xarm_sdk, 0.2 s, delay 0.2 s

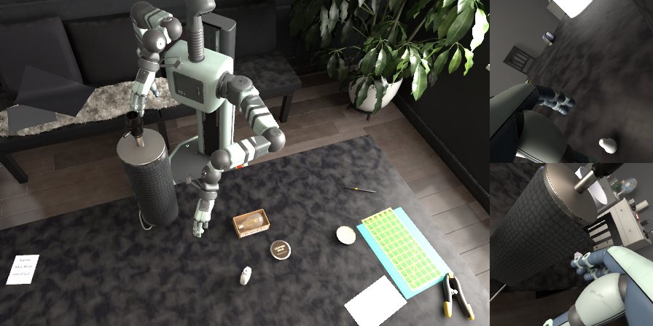R 434 44 401, 0 0 -100, 100 0 0, 81, tips 13 -10 103, 18 89 104, 3 90 105, -11 90 102. L 601 317 63, 14 3 -99, -95 -26 -15, 74, tips 12 4 104, 20 -82 105, 5 -83 106, -9 -34 55. Camera 1054 625 1200, -56 -20 -81, -42 90 7
right.set_servo_cartesian([434.5, 44.2, 400.6, -179.9, 0.1, 90.0])
right.set_gripper_position(850)
right.move_thumb(12.5, -10.3, 103.3)
right.move_index(17.8, 89.0, 104.3)
right.move_middle(3.3, 89.6, 105.3)
right.move_ring(-10.6, 89.9, 102.2)
left.set_servo_cartesian([601.5, 316.9, 63.3, -171.6, -0.7, -74.8])
left.set_gripper_position(781)
left.move_thumb(12.0, 4.2, 104.4)
left.move_index(20.0, -82.4, 105.4)
left.move_middle(4.9, -82.5, 105.6)
left.move_ring(-8.7, -33.9, 55.1)

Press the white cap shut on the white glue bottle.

right.set_servo_cartesian([434.5, 44.2, 400.1, -179.9, 0.2, 90.0])
left.set_servo_cartesian([599.7, 317.2, 50.3, -171.6, -0.7, -74.8])
left.set_gripper_position(551)
left.move_thumb(12.6, -8.1, 104.5)
left.move_index(19.9, -70.3, 105.5)
left.move_middle(4.9, -71.1, 105.5)
left.move_ring(-8.7, -33.8, 54.7)
